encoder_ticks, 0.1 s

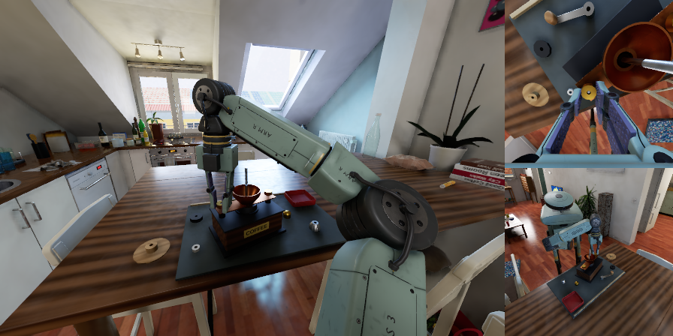R joints 29 121 -59 90 -55 115 76, 598 186 130, 0 2 -100, 3 -100 -2, 23. Torso joints 599. Base. Head 13 19. Camera 247 21 352, 92 21 -32, 22 -97 0
2377,3420,1377,3067,1421,3362,2912,23,599,0,0,2048,2195,2264

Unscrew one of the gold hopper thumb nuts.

2381,3414,1384,3071,1414,3364,2593,19,600,0,0,2048,2195,2264
